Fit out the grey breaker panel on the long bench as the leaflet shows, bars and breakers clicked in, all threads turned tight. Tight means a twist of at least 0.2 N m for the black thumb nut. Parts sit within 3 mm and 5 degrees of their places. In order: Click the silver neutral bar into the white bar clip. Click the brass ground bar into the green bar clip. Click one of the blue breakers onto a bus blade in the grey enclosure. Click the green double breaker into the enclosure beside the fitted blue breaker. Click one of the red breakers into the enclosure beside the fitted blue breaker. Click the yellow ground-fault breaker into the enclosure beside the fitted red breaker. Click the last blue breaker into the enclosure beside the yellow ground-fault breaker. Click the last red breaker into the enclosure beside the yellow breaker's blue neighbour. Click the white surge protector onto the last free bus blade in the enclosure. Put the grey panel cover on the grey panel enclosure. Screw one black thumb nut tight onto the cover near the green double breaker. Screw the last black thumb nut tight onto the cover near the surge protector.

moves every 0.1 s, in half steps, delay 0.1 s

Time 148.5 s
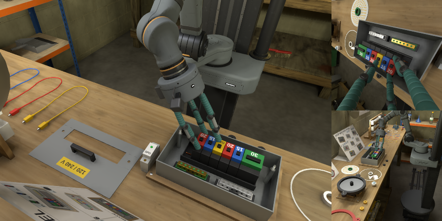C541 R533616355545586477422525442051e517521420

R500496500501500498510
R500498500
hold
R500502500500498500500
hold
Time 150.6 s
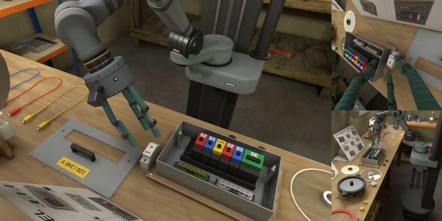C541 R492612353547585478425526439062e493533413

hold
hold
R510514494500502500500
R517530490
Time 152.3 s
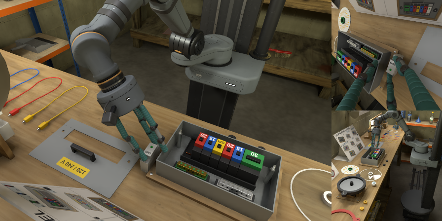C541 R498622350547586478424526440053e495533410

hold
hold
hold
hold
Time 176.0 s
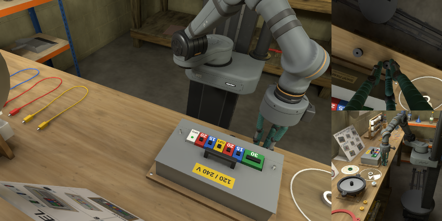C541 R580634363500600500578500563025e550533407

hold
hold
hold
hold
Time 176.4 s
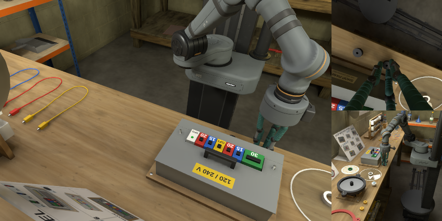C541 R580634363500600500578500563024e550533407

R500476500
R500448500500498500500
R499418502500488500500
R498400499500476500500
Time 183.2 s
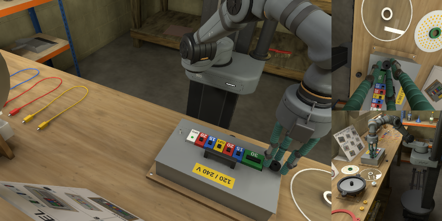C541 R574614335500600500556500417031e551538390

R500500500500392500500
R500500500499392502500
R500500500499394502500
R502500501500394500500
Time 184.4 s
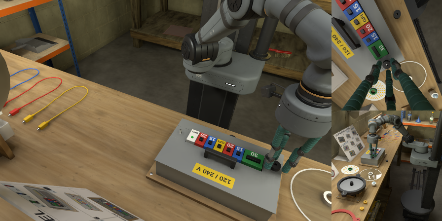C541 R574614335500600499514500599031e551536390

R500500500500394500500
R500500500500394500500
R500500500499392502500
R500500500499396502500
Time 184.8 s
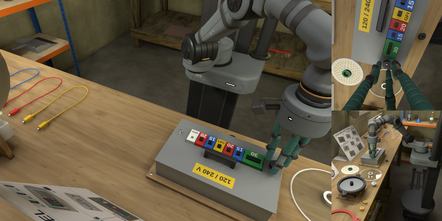C541 R574614335501600500439501580031e551536390

R500500500499422502500
R500500500500452500500
R500500500500476500500
hold
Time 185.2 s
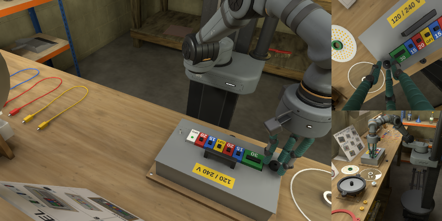C541 R574614335500600500405500533031e551536390

hold
R500500500500502500483
hold
R500500500500500500500
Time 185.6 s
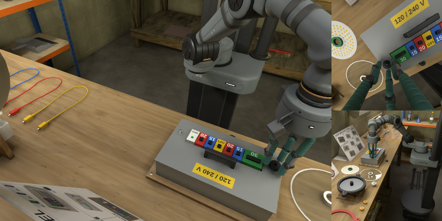C541 R574614335500600500404500529031e551536390

hold
hold
hold
hold
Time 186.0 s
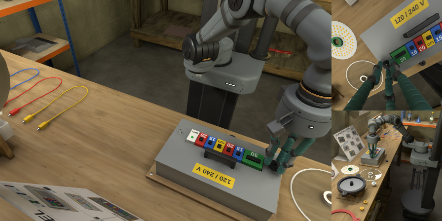C541 R574614335500600500404500529024e551536390

hold
R500500500500508500500
R500500500500544500500
R500500500500582500500
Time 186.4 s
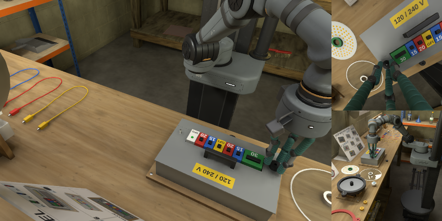C541 R574614335500600500406500535024e552536390

R500500500500600500500e499508498
R500500500501604498500
R500500500501604498500
R500500500501604498500
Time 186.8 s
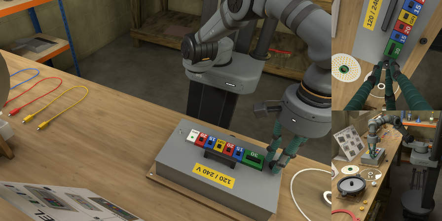C541 R574614335500600499446500584024e551537390

R500500500501604498500
R500500500501604498500
R500500500501606498500
R500500500501606498500
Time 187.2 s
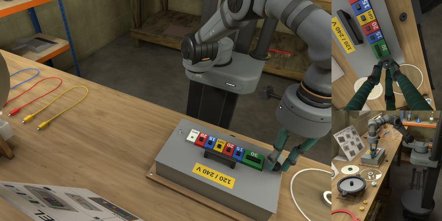C541 R574614335499600500520501598024e551536390

R500500500501604498500
R500500500501604498500e496508499
R500500500501604498500
R500500500499604498500
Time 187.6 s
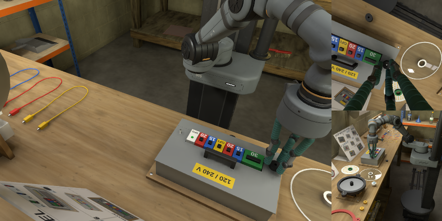C541 R574614335499600500583501555024e552537390

R500500500499606498500
R500500500499606498500
R500500500501604498500
R500500500501604498500
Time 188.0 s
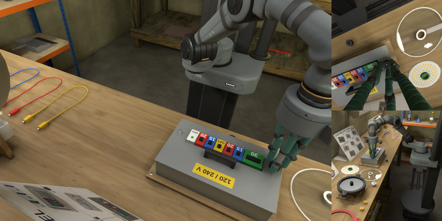C541 R574614335499600500598501480024e551537390

R500500500499604498500
R500500500499604498500e494508500
R500500500501604498500
R500500500501604498500
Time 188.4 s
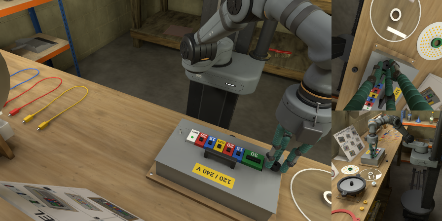C541 R574614335500600500556500417024e551538390

R500500500500606500500
R500500500500606500500
R500498500500604500500
R500498500500604500500
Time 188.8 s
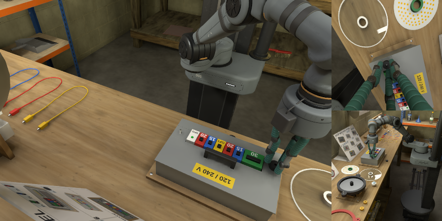C541 R574614335500600500481500402024e551539390

R500498500501604498500
R500498500501604498500e494510500
R500498500500604500500
R500498500500598500500
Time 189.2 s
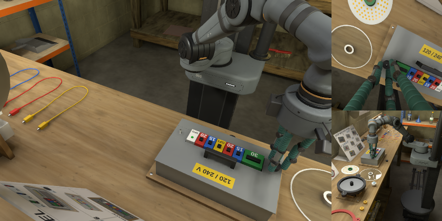C541 R574614335500600500418500443024e550540390

R500498500500562500500
R500498500500522500500
hold
hold
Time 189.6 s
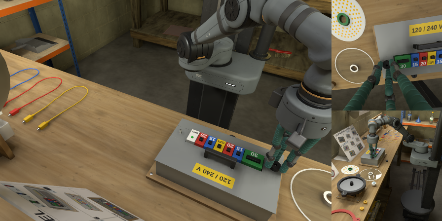C541 R574614335500600500401500486024e550541390

hold
hold
R502496501
hold
hold
R502496501500500500510
R502496501500500500507
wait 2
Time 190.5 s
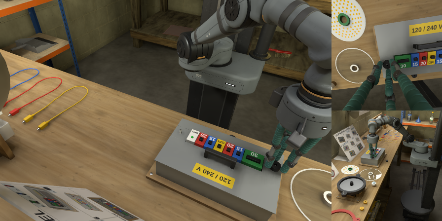C541 R574613335500600500401500486031e550541390

R498502499500476500500
R498502501500434500500
R500500500500402500500
R500500500500392500500
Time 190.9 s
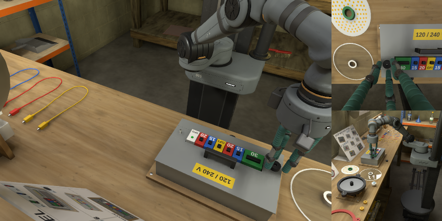C541 R574614335500600500410500455031e550540390

R500500500500392500500
R500500500500390500500
R500500500499390502500
R500500500499392502500
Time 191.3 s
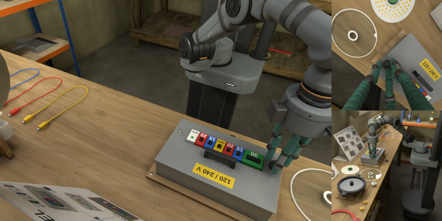C541 R574614335500600500461500408031e551539390

R500500500500392500500e498502501
R498500499500390500500
R498500499500390500500
R502500501500392500500
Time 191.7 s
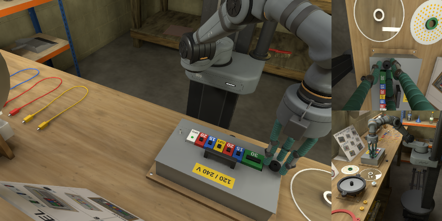C541 R574614335500600500541500409031e551538390

R500500500500392500500
R500498500500390500500
R500500500500390500500
R500500500500392500500
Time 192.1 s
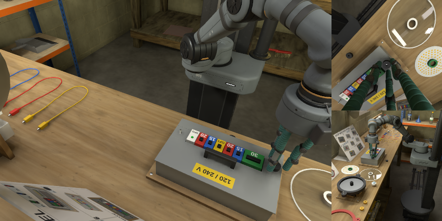C541 R574614335500600500594500467031e551537390

R500500500499392502500
R500500500499390502500e500506500
R500500500500390500500
R500500500500392500500
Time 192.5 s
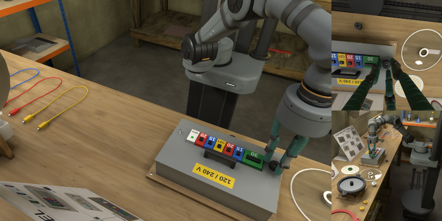C541 R574614335500600500583500555031e551537390

R500500500500392500500
R502500501499390502500
R500500500499390502500
R500500500499390502500
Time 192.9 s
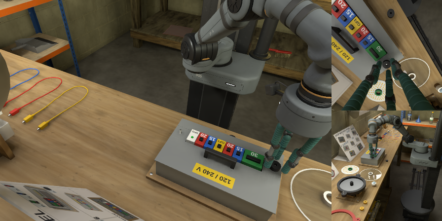C541 R574614335500600500528500596031e551537390

R500500500500392500500
R500500500500392500500
R498500499499390502500
R500500500499390502500
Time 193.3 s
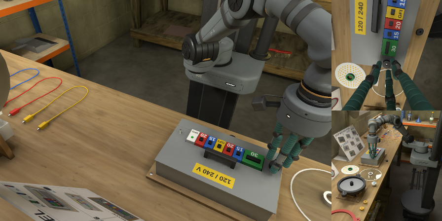C541 R574614335500600500449501586031e551536390

R500500500500406500500
R500502500500436500500
R500502500500464500500
hold
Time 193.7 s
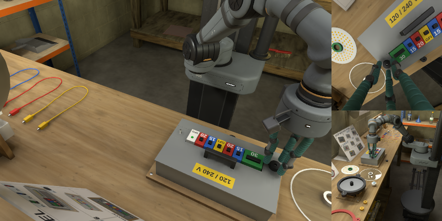C541 R574614335500600500407500536031e552535390

hold
hold
R498498499499500502483
hold
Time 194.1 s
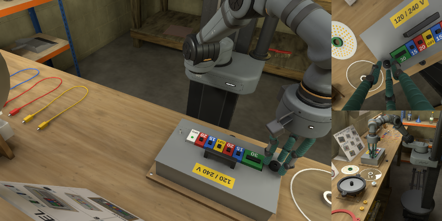C541 R574614335500600500405500530031e552535390

R500500500500500500500
hold
hold
hold
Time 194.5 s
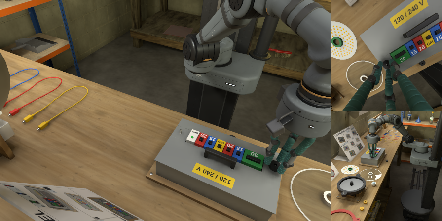C541 R574614335500600500405500530024e552535390

hold
hold
R502500501500524500500
R502500501500564500500e498508499
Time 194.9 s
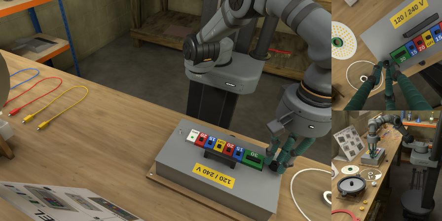C541 R574614335500600500405500532024e552535390

R502500501501594498500
R500500500501604498500
R500500500501604498500
R502500501501604498500
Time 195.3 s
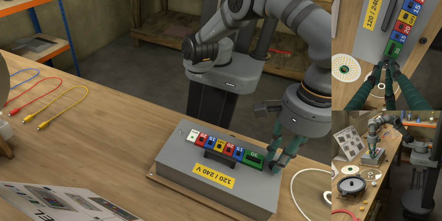C541 R574614335500600500446500584024e552536390

R502500501501604498500
R502500501501606498500
R502500501501606498500
R502500501501604498500
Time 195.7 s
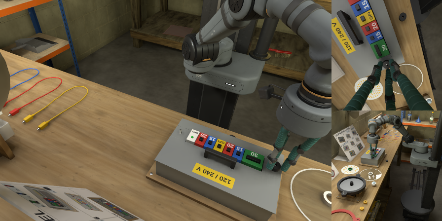C541 R574614335499600500521500598024e552536390

R502500501499604498500e494508500
R502500501499604498500
R500500500499604498500
R500500500501604498500
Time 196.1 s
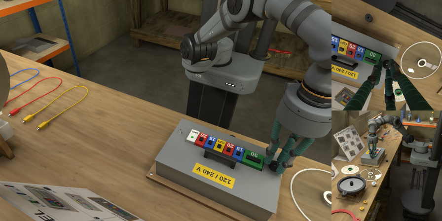C541 R574614335499600500584500555024e551537390

R500500500501606498500
R502500501499606498500
R502500501499604498500
R502500501501604498500
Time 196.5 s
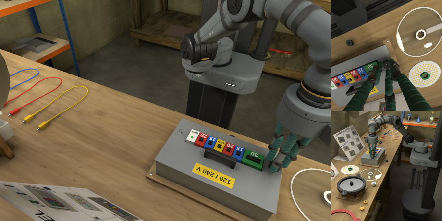C541 R574614335500600500598500480024e551537390

R500500500501604498500
R500500500501604498500
R500500500501606498500e496506499
R502500501501606498500
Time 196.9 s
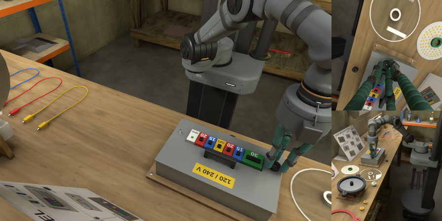C541 R574614335500600500556500417024e551537390

R502500501501604498500
R502498501501604498500
R500498500501604498500e494508500
R500498500499604498500
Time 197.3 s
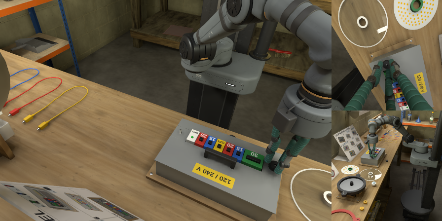C541 R574614335500600500472500404024e551539390

R502498501499606498500
R502498501500606500500
R502498501500604500500
R502498501501604498500
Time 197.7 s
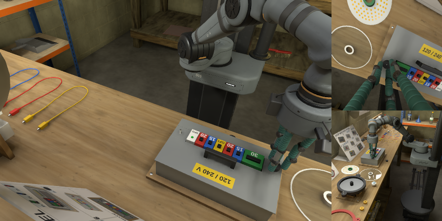C541 R574614335500600500417500444024e550540390

R502498501501582498500
R502498501500540500500
hold
hold
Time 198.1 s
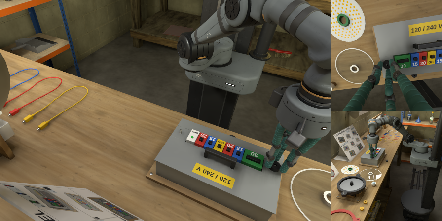C541 R574614335500600500401500487024e550540390

R502498501500498500510
R502498501500498500507
hold
R498500499500500500500
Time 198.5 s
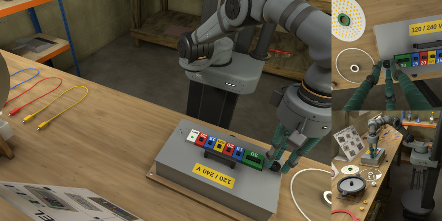C541 R574614335500600500401500487031e551540390

R498500499500494500500
R498500499500456500500
R500500500500414500500
R500500500500396500500e498502499
